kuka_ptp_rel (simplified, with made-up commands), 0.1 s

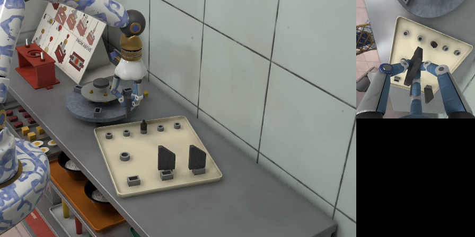R joints -33 33 -48 102 28 61 10, 508 -22 146, -3 1 -100, 81 -59 -3, 6, tips 0 -16 147, 7 6 144, -6 6 144. Torso joints 527. Base. Camera -466 -1195 1040, 60 60 -53, 72 -69 4

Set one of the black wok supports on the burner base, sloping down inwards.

PTP_REL {A1 0.40, A2 0.48, A3 3.21, A4 -3.18, A5 -1.53, A6 -0.17, A7 -6.83}
GRIP(5.3)
SET_thumb({thumb_x 0.0, thumb_y 0.8, thumb_z -0.9})
SET_index({index_x 1.0, index_y -1.1, index_z 1.0})
SET_middle({middle_x -1.2, middle_y -0.2, middle_z 1.0})
